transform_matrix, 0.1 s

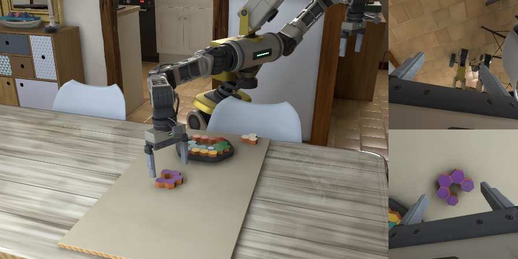R 351 -687 65, 8 0 -100, -2 -100 -1, 104. L 352 265 249, 0 0 -100, 0 -100 0, 110. Base. Camera 1188 -1325 645, -69 60 -40, 66 75 -1
right matrix: 0.996 -0.025 0.083 0.351 -0.025 -1.000 0.005 -0.687 0.083 -0.007 -0.997 0.065; gripper: 0.104
left matrix: 1.000 -0.004 0.001 0.352 -0.004 -1.000 0.001 0.265 0.001 -0.001 -1.000 0.249; gripper: 0.110
base: 0.000 0.000 0.000

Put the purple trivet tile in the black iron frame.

right matrix: 0.998 0.062 0.004 0.353 0.062 -0.998 -0.002 -0.689 0.003 0.003 -1.000 0.064
left matrix: 1.000 -0.004 0.000 0.352 -0.004 -1.000 0.001 0.265 0.000 -0.001 -1.000 0.249
